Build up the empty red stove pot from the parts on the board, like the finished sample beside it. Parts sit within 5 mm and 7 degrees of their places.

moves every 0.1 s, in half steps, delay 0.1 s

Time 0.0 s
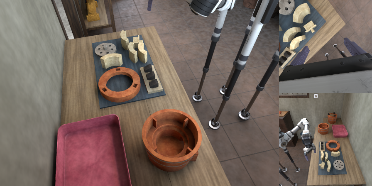C549 R509641545486597517533488593110e557597455

hold
B501502504
B504506514
B508512528
B512519543
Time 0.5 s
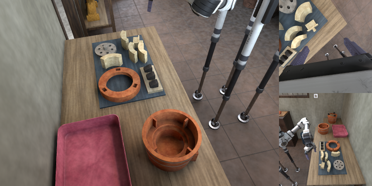C549 R508641537485597517530489595110e560597448

B515524555
B518529564
B519531570
B520533574
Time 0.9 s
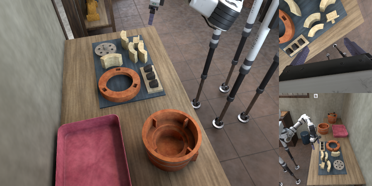C549 R507642497482597514513488598110e574597419

B520533575
B519532572
B518530566
B515526558
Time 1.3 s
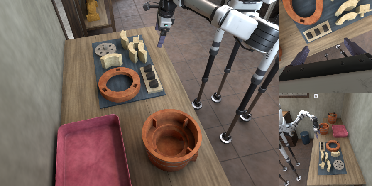C549 R516642450480597510492488599110e597597388

B513520547
B509514534
B505508519
hold
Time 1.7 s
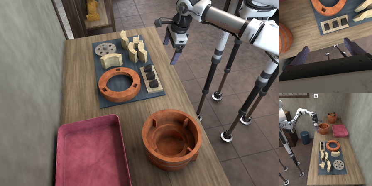C549 R524642428479597508482488598110e611597374

hold
hold
hold
hold
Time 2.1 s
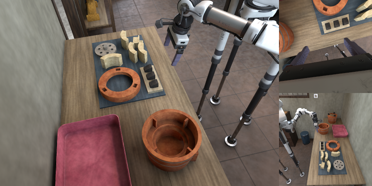C549 R524641428479597508482488598110e611597374

hold
hold
R487506513499500502460
R470512528499502502460
R452520547497504505460
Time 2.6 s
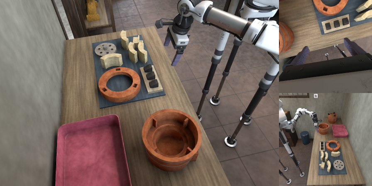C549 R522642430478597507482489598109e607596375

R436526559498504507460e418498518
R427532571496504509460e397524517
R422534576496504509500e389530525
R420534577496504509500
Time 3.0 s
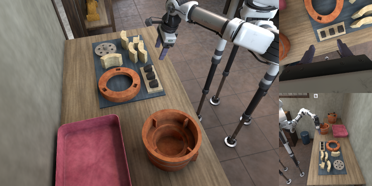C549 R509648442474596506486490598070e587599379

R418532577496504509500
R418532577497504511500
R418534577497504511500
R420536577497504511500
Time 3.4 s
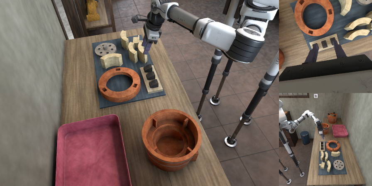C549 R492655458468595504489492599047e567600389

R420534579496506509500
R418534577496506509500
R418534577497506511500
R418534577498504511500
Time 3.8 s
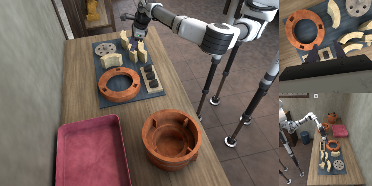C549 R475662473463593502493495600047e551603403

R420534577498504511500
R418534577497504511500
R418534577497506511500
R420534577497506511500
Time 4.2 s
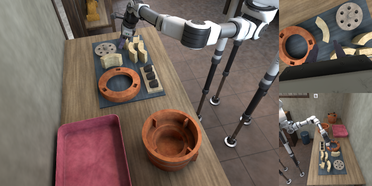C549 R458669490456590502497497600047e538609420

R419534575498506511500
R419536575498504511500
R419536575498504511500
R426534569496504509500
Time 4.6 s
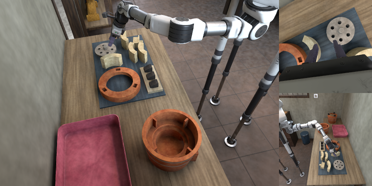C549 R441676505450587502501498600047e530617440

R436532559498504509500
R453528542499504506500
R467522526499502504500
R482512512
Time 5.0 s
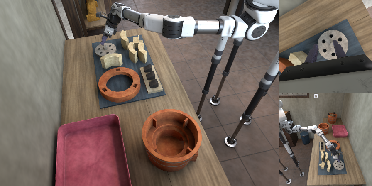C549 R430682516447585502504500600047e527623456

R493504504
hold
hold
R504516509500502500500
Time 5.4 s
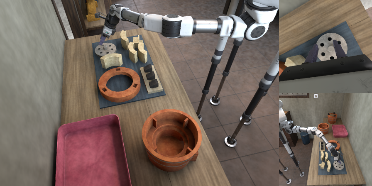C549 R428683518446584502504500600047e527624457

R509534519500504500500
R509554519
R504558509
R501552504
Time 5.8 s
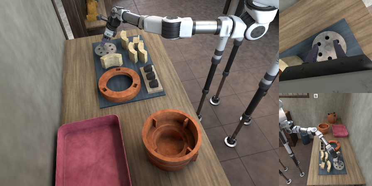C549 R429691520446584503505500600047e527629459

R500538502
R500520500
hold
hold
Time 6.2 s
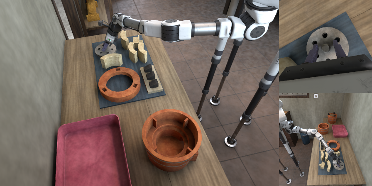C549 R429698521446584503505500600047e527632460

R500500500500500500460
R500500500500500500460
R500500500500500500460
hold
R500500500500500500465
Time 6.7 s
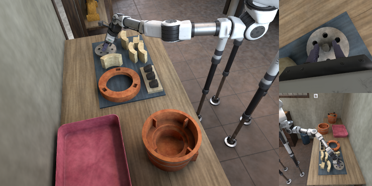C549 R429698521446584503505500600028e527632460

hold
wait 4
R500482500
R500460498
R502430493
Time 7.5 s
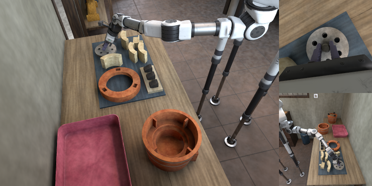C549 R429696520446584503505500600025e527630459

R510414483500498502500
R521410460500496502500
R534420434500494500500
R542436412500492500500
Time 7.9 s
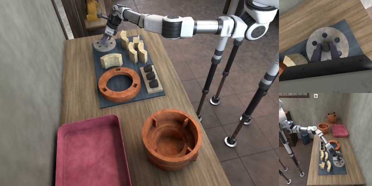C549 R432680515445584502503500600025e528619447

R548452402500490500500
R551468397500490500500
R551476395500490498500
R552482393500490498500
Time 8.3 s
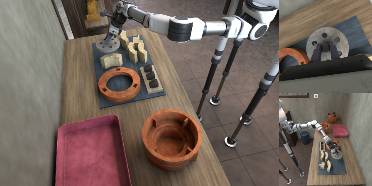C549 R443671495445584498497500600025e535611426

R552484393500488500500
R554488392500488500500
R552486393500490500500
R552486393500490500500
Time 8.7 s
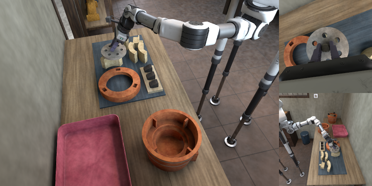C549 R454668473446584494489500599025e546606407

R552486393500488500500
R554486392500488500500e575476428
R554486392500490500500e579478434
R554486392502490500500e582480439
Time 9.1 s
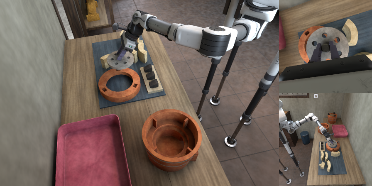C549 R465666451446584490482500598025e561602393

R553486395502490500500e585488443
R553486395500490500500e586490448
R552488393500488500500e586494455
R552486393500488500500e589490460
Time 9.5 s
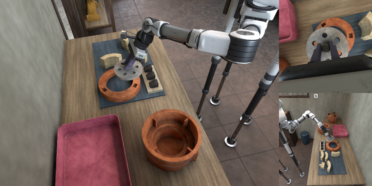C549 R476663430447584486475500597025e580600381

R553486395500490500500
R553486395500490500500
R553486395500490500500
R553484395500490500500
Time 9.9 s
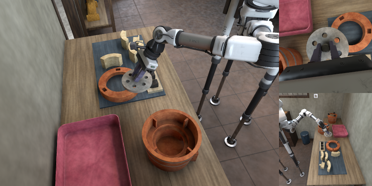C549 R487661408448584483467499595025e599599375

R555486394498490500500
R555486394500488500500
R553486395500488500500
R552486393500488500500
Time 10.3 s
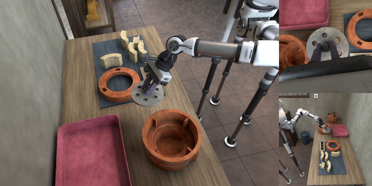C549 R498658386450584479460499592025e616600373

R554488392500490500500
R555488394500490500500
R553490397498490500500
R549496404498490500500
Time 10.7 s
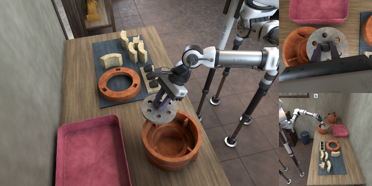C549 R509656364451584476454499589025e629602373

R543502415500490500500
R532508437
R521512460500496500500
R510510483
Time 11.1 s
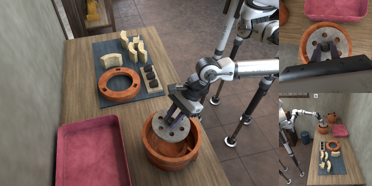C549 R517657349453584473449499586025e635605373

hold
hold
hold
hold
hold
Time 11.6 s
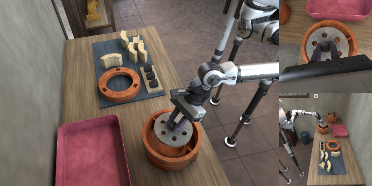C549 R518658348453584472449499586025e636605373

hold
R500496502
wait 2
R500498500
R500500500
R498514499500500498500
R496532499500502498500
R496548499500502498500
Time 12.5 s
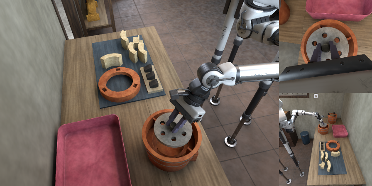C549 R517661347453584473449500586025e635607373

R498560499
R498564500
R500564502
R502554501
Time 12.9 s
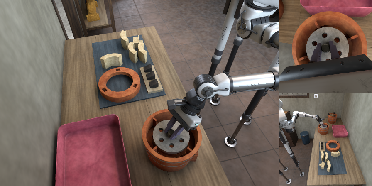C549 R517674347454584473449500586025e633613371

R502542500
R500530500
R500520500e496504499
hold
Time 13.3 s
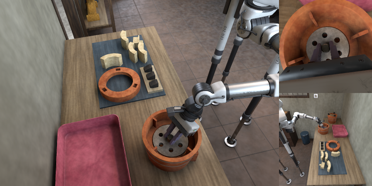C549 R517682347454584473449500586025e633616370

R502500501
hold
hold
R500502500500500498514
hold
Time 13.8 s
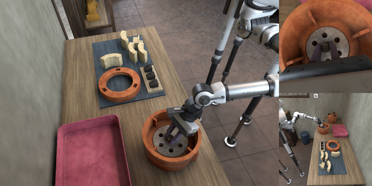C549 R517682347454584473449500586025e633616371

hold
hold
R500496500
R500480500
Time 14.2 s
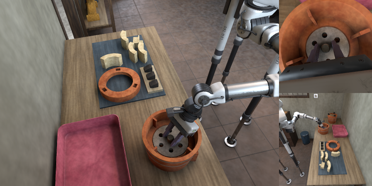C549 R517682347454585472449501586039e632616370

R500460500
R498438507
R492426518500502502507
R476428547499504504500
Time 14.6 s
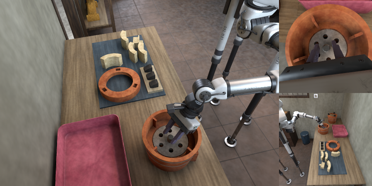C549 R517673348454584472449501586039e633610372

R464444572497504505500
R453466594497506505500
R450482600497506505500
R449494603498506507500
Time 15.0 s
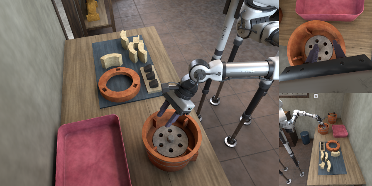C549 R509663364450582473452500588046e626605372

R449502603498506507500
R447508603498508507500
R447510605498508507500e427496503
R449510605497508505500
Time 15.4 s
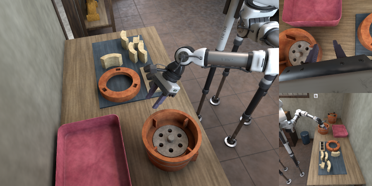C549 R498663385445579473457500590046e613604372

R451508604497506505500
R449510605498506507500
R449510605498506507500
R449510603498508507500
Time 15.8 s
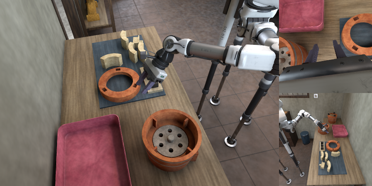C549 R488665406441576474461501592046e595605374

R449510603499508506500e409510530
R449510603499506506500e406510537
R449510605498506507500e407512541
R452510606498508507500e410512546
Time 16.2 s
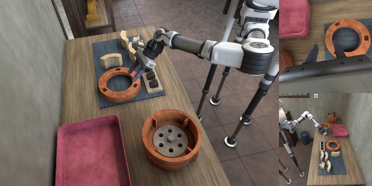C549 R477667427437574476465500594046e576608381

R451510604498506507500
R451508604499506506500
R449510605499506506500
R451510602498508507500
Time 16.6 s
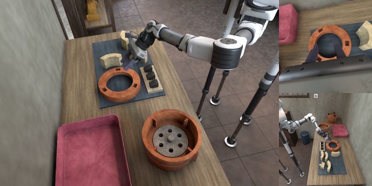C549 R466669449432570478469500595046e558611393

R451510602498508507500e429512573
R451510604498506507500
R451510602499506506500
R455514595499506506500
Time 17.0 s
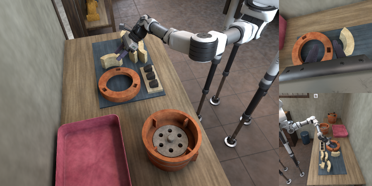C549 R456671470428567480474501596046e543615409

R460512582499506506500
R472512562499504504500
R481512540499504504500
R490508519
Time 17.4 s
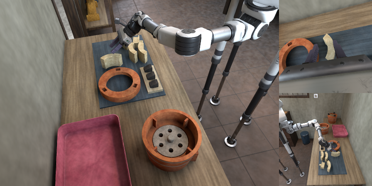C549 R448674486425564482477500597046e536619420

R497504505
hold
hold
hold
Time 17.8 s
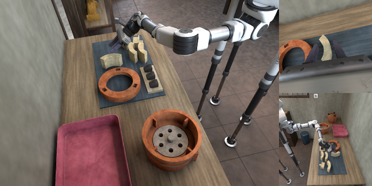C549 R447675487425563483478500598046e536619421

hold
R489512497
R478528495500502498500
R480546494
R487552497e494522510
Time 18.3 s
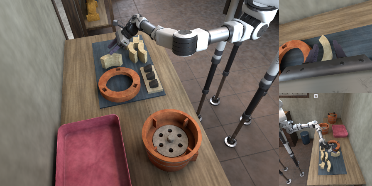C549 R444680486425564483479501598046e535622421

R496546499
R498532500
R500518500
R500508500
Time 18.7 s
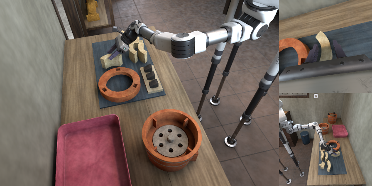C549 R444687486425564483479501598046e534626422

hold
R500500500500500500460
R500498500498500500460
R500498500500500500460
R500500500500500500500
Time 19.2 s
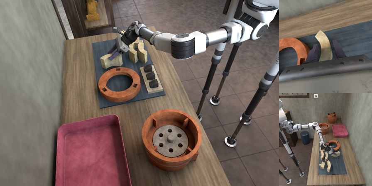C549 R444687486425564483479501598046e534626423

hold
hold
hold
R500500500500500500464
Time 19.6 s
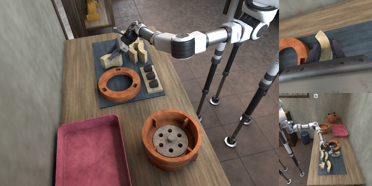C549 R444688486425564483479501598031e534626423

hold
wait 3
R502482500
R503464495
R508440484
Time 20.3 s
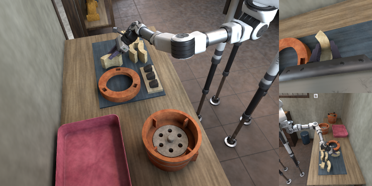C549 R444686486425564483479501598030e535624422

R521430466500502500500
R534428445500504502500
R544436428500506502500e553450421
R550448418500506500500e564456415
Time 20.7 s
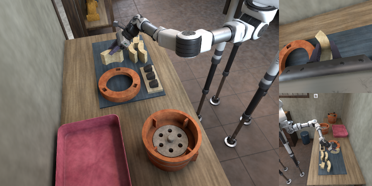C549 R449673478425564485481500598030e542615410

R553456413500506500500e572462415
R556464408500506500500e581468417
R558470406498506500500e588470421
R558474406498506500500e593474426
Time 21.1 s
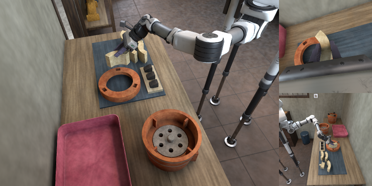C549 R460664460424564488485500599030e559608393

R558474408500506502500e602476430
R558474408500506502500e608478437
R558476406500506500500e611480447
R556474406500506500500e616478453
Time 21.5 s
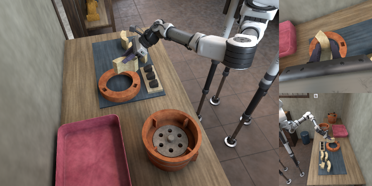C549 R473660441423564492489500599030e581604380

R558476406500506500500e619480463
R558476408500506500500e619478473
R558476408500506500500
R558474408e615508483
